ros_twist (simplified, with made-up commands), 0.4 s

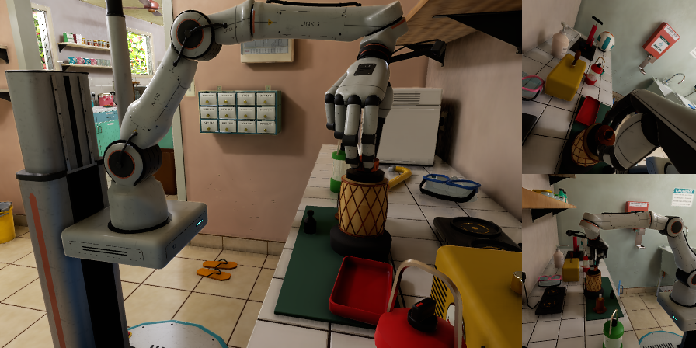R 646 -83 201, 1 0 -100, -33 -94 0, 39, tips 21 36 176, 34 96 178, 9 97 177, -14 57 86, -30 57 77. Base. Camera 600 -743 342, -24 93 -27, 97 24 -1

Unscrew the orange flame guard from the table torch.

twist: {linear: {x: 0.001, y: 0.001, z: 0.001}, angular: {x: 0.00, y: 0.01, z: 0.60}}
gripper: {position: 0.024}
thumb: {thumb_x: 0.000, thumb_y: 0.000, thumb_z: 0.000}
index: {index_x: 0.000, index_y: 0.000, index_z: 0.000}
middle: {middle_x: 0.000, middle_y: 0.000, middle_z: 0.000}
ring: {ring_x: -0.002, ring_y: 0.001, ring_z: -0.010}
little: {little_x: -0.003, little_y: 0.003, little_z: -0.008}
cmd_vel: {linear: {x: 0.000, y: 0.000}, angular: {z: 0.000}}
